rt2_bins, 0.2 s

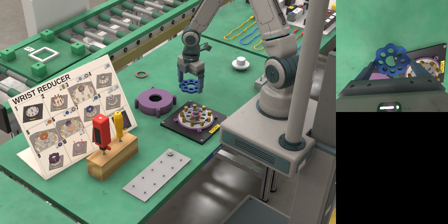R 444 36 84, 0 0 -100, -99 12 0, 100. Base. Camera -562 1339 1152, 53 -61 -59, -76 -65 0

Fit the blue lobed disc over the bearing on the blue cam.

0 101 154 129 128 128 138 45 128 128 128
